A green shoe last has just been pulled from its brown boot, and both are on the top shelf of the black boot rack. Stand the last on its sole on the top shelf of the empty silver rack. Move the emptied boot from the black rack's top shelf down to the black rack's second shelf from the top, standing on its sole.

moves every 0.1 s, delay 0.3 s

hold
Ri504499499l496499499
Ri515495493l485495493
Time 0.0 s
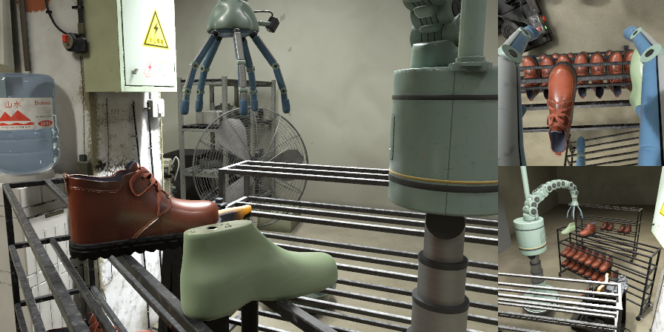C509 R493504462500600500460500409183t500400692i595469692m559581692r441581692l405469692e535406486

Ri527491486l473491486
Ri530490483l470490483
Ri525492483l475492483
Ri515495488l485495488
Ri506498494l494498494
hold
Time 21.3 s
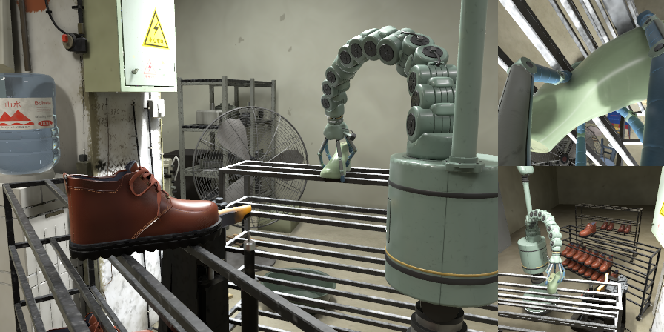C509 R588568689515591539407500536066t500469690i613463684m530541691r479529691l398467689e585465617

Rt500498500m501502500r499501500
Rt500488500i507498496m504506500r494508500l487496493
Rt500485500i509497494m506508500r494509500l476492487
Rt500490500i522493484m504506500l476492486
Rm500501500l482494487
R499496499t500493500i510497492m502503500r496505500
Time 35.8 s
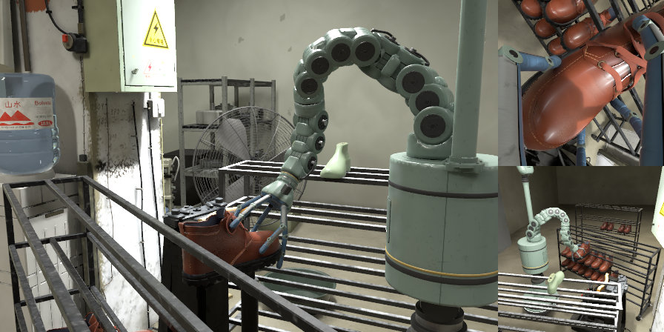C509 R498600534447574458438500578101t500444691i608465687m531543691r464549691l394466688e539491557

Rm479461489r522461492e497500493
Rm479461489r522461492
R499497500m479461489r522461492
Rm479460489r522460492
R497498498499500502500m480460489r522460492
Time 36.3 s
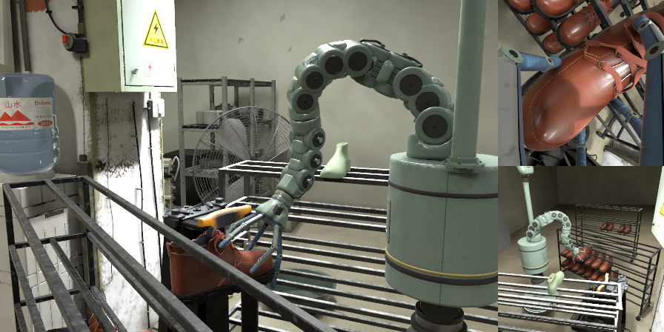C509 R493610531444574462444500583101t500444691i608465687m531543691r464549691l394466688e536500552

R491498494m480460489r522460492
R483499489m480460489r522460492
R475498485m480460489r522460492
R472498482m480460489r521460492
R472498482m480460489r521460492
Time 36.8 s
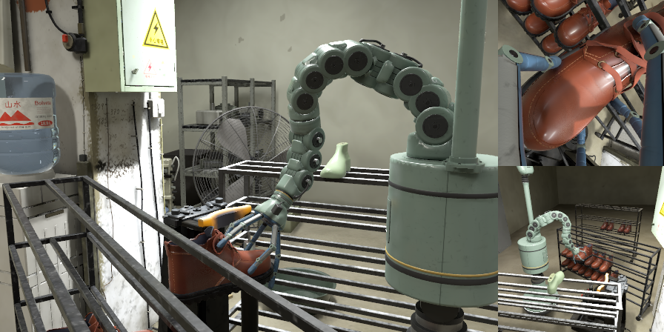C509 R492610530444573462444500583101t500444691i608465687m531543691r464549691l394466688e535500551

R471498481m480460489r521460492
R472499481m481460489r521460492
R472498481499500502500m481460489r521460492
R472498481m481459489r521460492
R471498481m481459489r521459492
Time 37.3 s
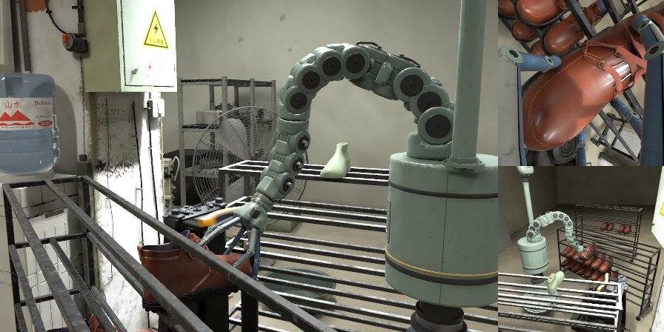C509 R477610520444573462444500583101t500444691i608465687m531543691r464549691l394466688e530500545

R471498480m481459489r521459492
R472498480m481459489r520459492
R472499481m481459489r520459492
R471498481m482459489r520459492
R472498482m482459489r520459492
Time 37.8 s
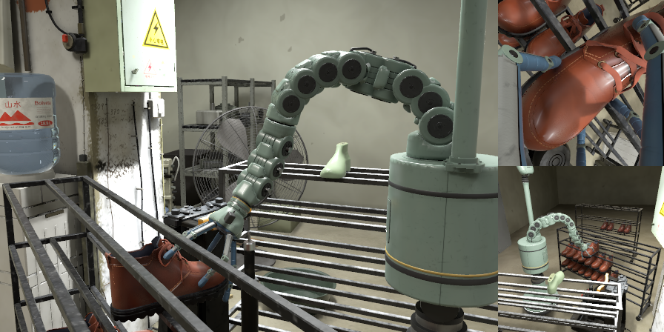C509 R463610511444573462443500582101t500444691i608465687m531543691r464549691l394466688e524503539

R474497482m482459489r520459492
R480499487499500502500m482459489r520459492
R486497492m482459489r520459492
R494498497m482459489r520459492
Rm482459489r519459492
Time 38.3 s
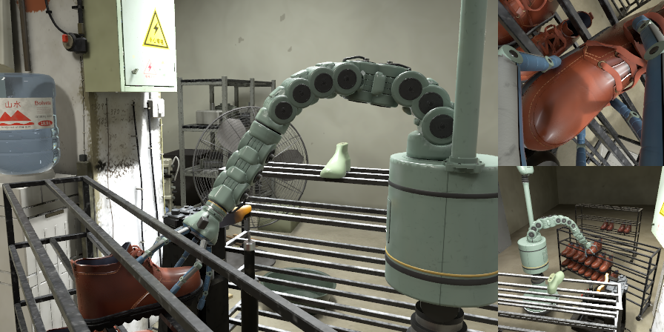C509 R446610500444573462443500582101t500444691i607465687m531543691r464549691l394466688e519508535

Rm482459489r519459492
R499499500m483459489r519459492
R499500500m483459489r519459492
R499502500m483459489r519459492
R500504500m483459489r519459492
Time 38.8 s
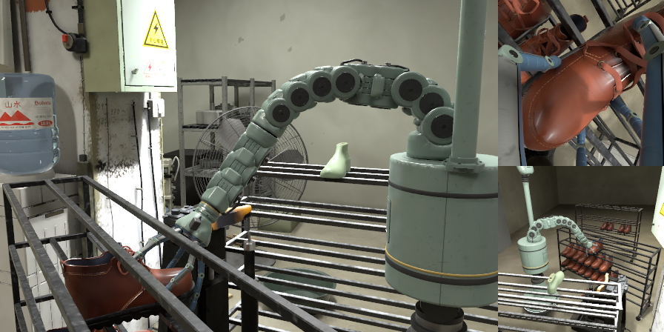C509 R443609498443572461443499582101t500444691i607465687m531543691r464549691l394466688e518509534

R500505500t500554484m483459489r519459492
R500504500m483458489r518459492
R499504500m483458489r518459492
R499504501m483458489r518459492
R500505501m484458489r518459492
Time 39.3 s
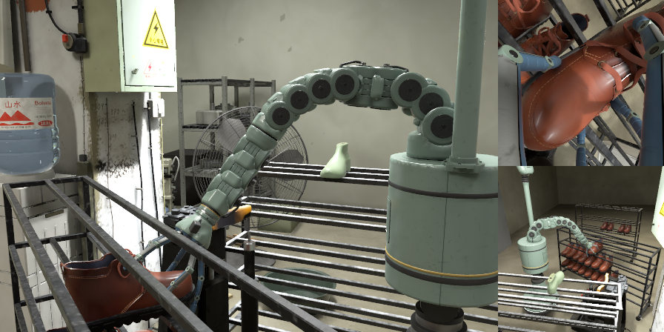C509 R443611497443572461444499583101t500444691i607465687m531543691r464549691l394466688e518511534

R500499500m484458489r518459492
R501498501m484458489r517459492
Rm484458489r517459492
Rm484458489r517459492
R500499500m484458489r517459492
